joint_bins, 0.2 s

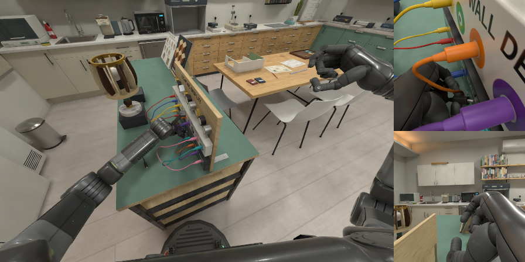R joints 18 50 36 118 101 -69 21, 387 -333 451, 38 79 -48, 79 -1 62, 15, tips 17 26 107, 17 68 108, 6 44 74, -10 40 66, -22 39 60. L joints 45 19 -53 87 23 -65 82, 567 15 57, 9 -51 -85, -94 -32 9, 0, tips 10 -37 105, 19 -55 108, 6 -46 63, -11 -43 56, -23 -42 51. Torso joints 373. Base. Head -6 47. Camera 72 -9 604, 68 -7 -73, -10 -100 0

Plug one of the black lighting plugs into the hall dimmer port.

128 128 128 128 128 128 128 41 128 128 128 128 128 128 128 128 128 128 128 128 128 128 128 129 123 127 127 122 124 133 1 128 128 128 128 128 128 128 128 128 128 128 128 128 128 128 128 128 128 128 128 128
